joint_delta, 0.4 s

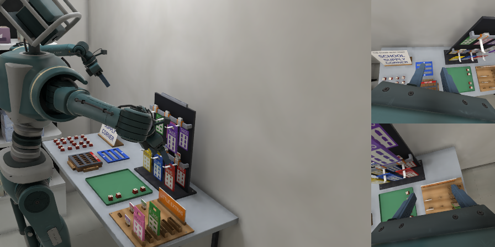R joints 84 74 -104 134 46 -65 72, 408 -271 265, 49 0 -87, 0 -100 -1, 88. L joints 91 86 -81 127 -99 67 -152, 443 325 416, 56 -16 -82, -27 -96 0, 40. Torso joints 488. Base. Camera -289 -1354 866, 56 76 -34, 82 -57 7

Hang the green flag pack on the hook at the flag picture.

R405654444494376659452500 L500500500500499500501500 B500500500
